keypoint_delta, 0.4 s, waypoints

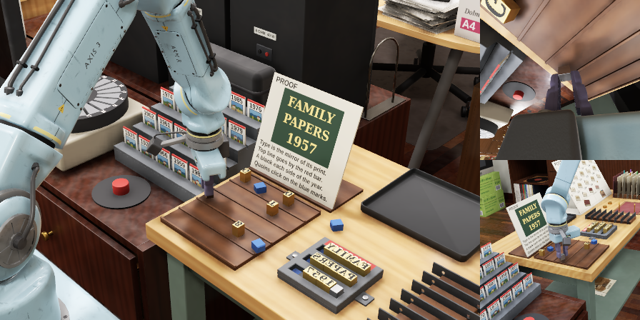R -69 739 1115, 0 100 0, 27 0 -96, 16. Base. Camera 769, 0 53 85, 100 1 0

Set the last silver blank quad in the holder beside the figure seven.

R517464476505500495495500505 B500500500
